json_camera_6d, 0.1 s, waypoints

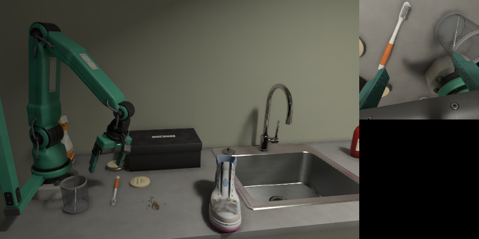R -255 160 882, -37 85 37, -63 6 -77, 99. Camera 542, 0 -95 -30
{"arm": {"position": [-0.255, 0.160, 0.882], "rotation": [0.680, 0.518, -0.519, -0.635, 0.061, -0.770], "gripper": 0.099}}

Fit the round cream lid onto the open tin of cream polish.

{"arm": {"position": [-0.210, 0.178, 0.931], "rotation": [0.855, 0.320, -0.409, -0.478, 0.178, -0.860], "gripper": 0.099}}
